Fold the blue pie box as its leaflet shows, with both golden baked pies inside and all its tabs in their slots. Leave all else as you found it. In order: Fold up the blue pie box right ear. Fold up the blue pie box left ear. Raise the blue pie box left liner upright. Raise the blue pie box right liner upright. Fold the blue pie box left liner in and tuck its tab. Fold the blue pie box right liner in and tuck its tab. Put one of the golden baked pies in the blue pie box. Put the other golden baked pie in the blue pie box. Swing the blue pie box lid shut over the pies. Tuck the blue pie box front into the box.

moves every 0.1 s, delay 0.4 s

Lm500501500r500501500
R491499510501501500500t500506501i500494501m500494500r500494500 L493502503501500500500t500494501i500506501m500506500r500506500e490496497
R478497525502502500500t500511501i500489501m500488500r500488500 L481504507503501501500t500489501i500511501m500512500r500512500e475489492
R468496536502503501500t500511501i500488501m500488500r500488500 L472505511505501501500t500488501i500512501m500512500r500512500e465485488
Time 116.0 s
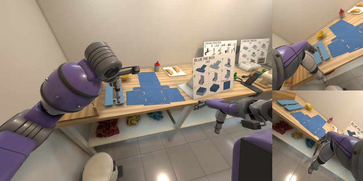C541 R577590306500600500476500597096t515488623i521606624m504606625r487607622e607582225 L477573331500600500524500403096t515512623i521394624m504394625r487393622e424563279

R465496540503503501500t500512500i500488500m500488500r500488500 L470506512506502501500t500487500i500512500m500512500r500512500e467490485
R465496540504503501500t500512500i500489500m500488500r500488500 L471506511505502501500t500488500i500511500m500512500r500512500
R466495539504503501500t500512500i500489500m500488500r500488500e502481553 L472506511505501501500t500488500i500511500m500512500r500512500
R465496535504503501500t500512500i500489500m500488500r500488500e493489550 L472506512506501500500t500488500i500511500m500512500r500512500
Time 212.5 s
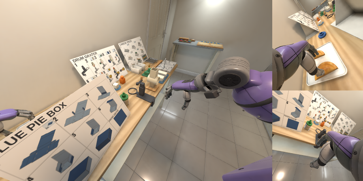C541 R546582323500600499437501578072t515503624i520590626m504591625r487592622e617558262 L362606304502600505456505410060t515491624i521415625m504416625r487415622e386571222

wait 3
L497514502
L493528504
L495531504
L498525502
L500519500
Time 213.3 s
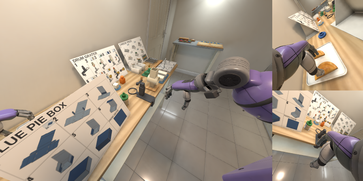C541 R546582323500600499437501578072t515503624i520590626m504591625r487592622e617558262 L361606304502600505456505410060t515491624i521415625m504416625r487415622e386572222

L500514499
hold
L500503500
hold
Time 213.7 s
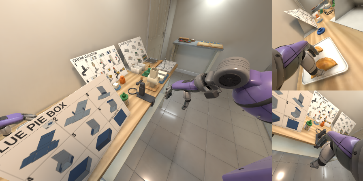C541 R546582323500600499437501578072t515503624i520590626m504591625r487592622e617558262 L360618305503600505456505410060t515491624i521415625m504416625r487415622e389575225

hold
L500499500t500496500i500503500m500503500r500503500
Lt500493500i500505500m500505500r500505500
L499500499i500505500m500505500r500505500
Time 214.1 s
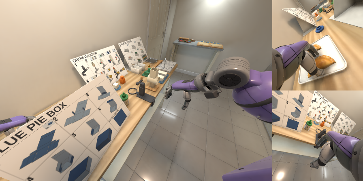C541 R546582323500600499437501578072t515503624i520590626m504591625r487592622e617558262 L360621305502600505456505410060t515491624i521415625m504416625r487415622e389575225

Lt500495500i500505500m500505500r500505500
L499500499t500496500i500505500m500505500r500505500
L500500499t499501500i500505500m500501500r500505500
L500500499i500505500r500505500
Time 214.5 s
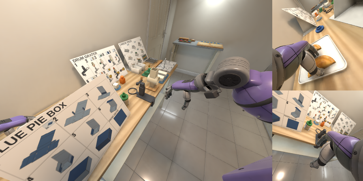C541 R546582323500600499437501578072t515503624i520590626m504591625r487592622e617558262 L360621305502600505456505410051t515485624i521420625m504420625r487420622e389575225

Li500505500r500505500
Li500505500r500505500
Li500505500r500505500
Li500505500r500505500
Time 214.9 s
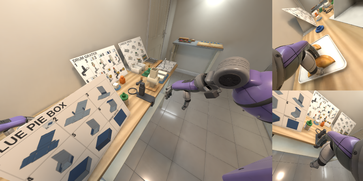C541 R546582323500600499437501578072t515503624i520590626m504591625r487592622e617558262 L359621305502600505456505410048t515486624i521426625m504420626r487426622e389575224

Li500505500r500505500
Li500505500r500505500
Li500505500r500505500
Li500506500r500505500
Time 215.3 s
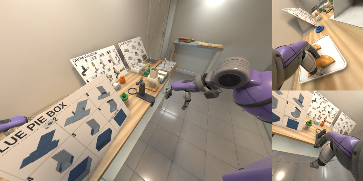C541 R546582323500600499437501578072t515503624i520590626m504591625r487592622e617558262 L359621305502600505456505410045t515486624i521431625m504421626r487432622e389575224

Li500506500r500505500
Lr500506500
Lt501493500i500503499m500502500r500495500
Lt501487499i500505498m500504499
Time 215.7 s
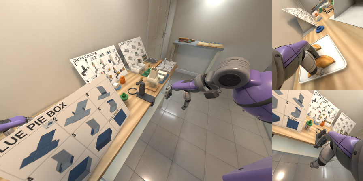C541 R546582323500600499437501578072t515503624i520590626m504591625r487592622e617558262 L359621305502600505456505410043t515486624i521436626m504421626r487438622e389575224

Lt501483498i500506497m500504499
Lt501485498i499507497
Lt501485498i499511497m500503500r500503499
Lt502487498r500503499
